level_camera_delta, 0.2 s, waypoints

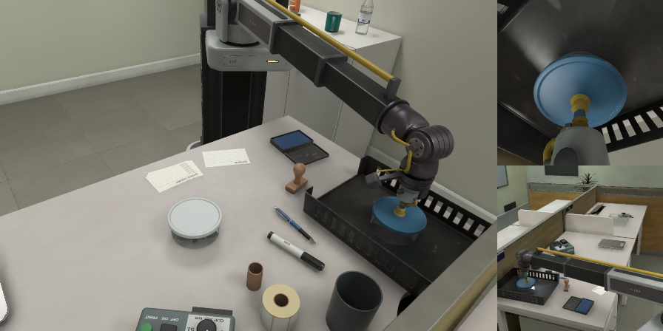R 372 551 580, 0 100 0, -36 0 93, 0. Camera 599, 4 60 80, 100 -6 0

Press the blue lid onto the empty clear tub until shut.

R500501500
